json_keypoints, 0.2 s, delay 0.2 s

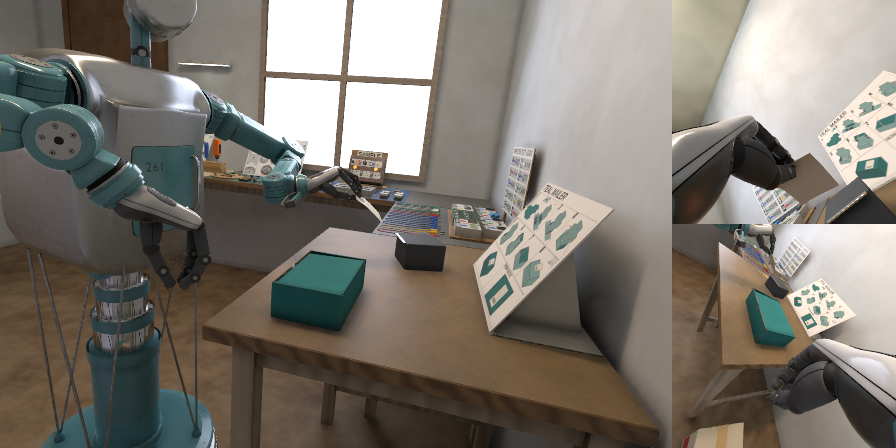R 401 -299 932, 4 4 -100, 71 71 5, 2, tips 15 38 125, 21 55 126, 4 55 125. L 518 287 987, 83 31 -47, -44 -16 -88, 0, tips 14 -40 124, 19 -49 125, 4 -53 124. Base. Camera 746 -730 1152, -26 94 -23, 96 28 8
{"right": {"points": [396.9, -302.9, 1051.8, 393.6, -306.4, 931.4, 409.2, -290.9, 932.5], "thumb": [15.3, 37.9, 124.6], "index": [21.3, 54.7, 125.5], "middle": [3.8, 55.2, 125.2]}, "left": {"points": [419.0, 250.1, 1043.4, 514.1, 285.2, 978.3, 522.8, 288.4, 996.0], "thumb": [13.6, -40.5, 123.7], "index": [19.3, -49.4, 124.9], "middle": [4.0, -52.5, 124.0]}, "base": [0.0, 0.0, 0.000]}

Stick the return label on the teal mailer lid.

{"right": {"points": [426.3, -278.2, 1051.8, 427.0, -275.5, 931.4, 439.3, -259.9, 933.5], "thumb": [16.2, 54.4, 119.8], "index": [20.3, 42.4, 121.8], "middle": [4.8, 48.1, 123.3]}, "left": {"points": [415.7, 198.8, 1038.0, 512.8, 227.8, 973.0, 521.8, 230.5, 990.7], "thumb": [21.4, -67.4, 110.7], "index": [19.2, -32.3, 116.8], "middle": [5.0, -44.5, 120.0]}, "base": [0.2, 0.1, 0.000]}
